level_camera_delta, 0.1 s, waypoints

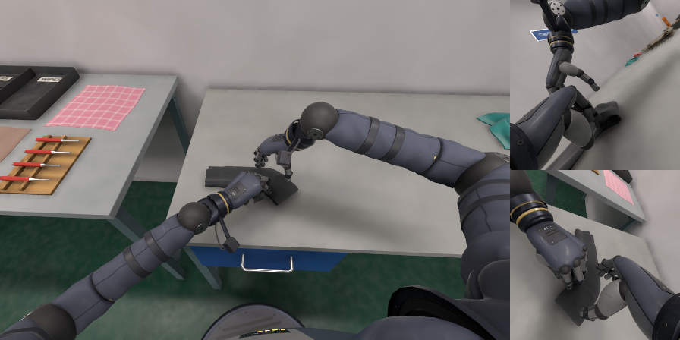R 53 490 378, 10 99 -7, -80 12 58, 76, tips 15 1 125, 21 92 126, 4 92 126, -13 92 122, -27 91 109. L 35 536 340, 53 74 42, -58 67 -46, 0, tips 21 -44 80, 17 -48 125, 6 -43 74, -10 -40 66, -22 -38 60. Base. Head -12 52. Camera 1375, 0 79 62, 100 0 0

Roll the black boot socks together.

R504501497504499507499t500500500i500500500r500500500l499503499 L500500500500500501500t500499500i500500500m500500500r500500500l499499501 B500500501 E500500
